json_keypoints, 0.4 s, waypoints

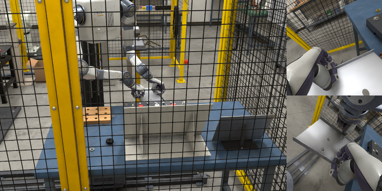R 320 107 4, -9 5 -99, 38 92 2, 0, tips 18 40 107, 19 52 108, 6 45 63, -10 43 56, -22 41 51. L 378 247 6, 22 -8 -97, -39 -92 -2, 0, tips 18 -39 106, 20 -51 108, 6 -45 63, -10 -43 56, -22 -42 51. Base. Camera 1788 -1133 910, -68 60 -42, 66 75 0
{"right": {"points": [330.3, 100.3, 123.3, 315.7, 97.6, 3.8, 323.3, 116.1, 4.1], "thumb": [18.1, 39.6, 106.8], "index": [19.4, 51.7, 107.9], "middle": [6.4, 44.6, 63.2], "ring": [-10.4, 42.5, 55.8], "little": [-22.0, 41.4, 51.0]}, "left": {"points": [350.9, 256.4, 122.4, 373.7, 238.0, 5.6, 381.5, 256.4, 6.0], "thumb": [17.8, -39.2, 106.2], "index": [19.6, -51.3, 108.0], "middle": [6.4, -44.9, 62.8], "ring": [-10.3, -43.2, 55.8], "little": [-22.1, -42.0, 50.9]}, "base": [0.0, 0.0, 0.000]}

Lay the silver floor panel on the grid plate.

{"right": {"points": [319.2, 104.8, 128.5, 303.9, 102.7, 9.1, 311.5, 121.2, 9.5], "thumb": [20.6, 59.8, 91.4], "index": [23.6, 33.3, 92.3], "middle": [6.4, 44.1, 63.8], "ring": [-10.6, 42.7, 55.6], "little": [-21.5, 41.4, 50.9]}, "left": {"points": [338.9, 260.5, 128.1, 361.6, 242.4, 11.2, 369.4, 260.8, 11.6], "thumb": [20.7, -58.2, 93.1], "index": [23.4, -32.3, 91.0], "middle": [6.4, -44.9, 62.7], "ring": [-10.7, -42.7, 55.4], "little": [-21.7, -42.0, 50.8]}}
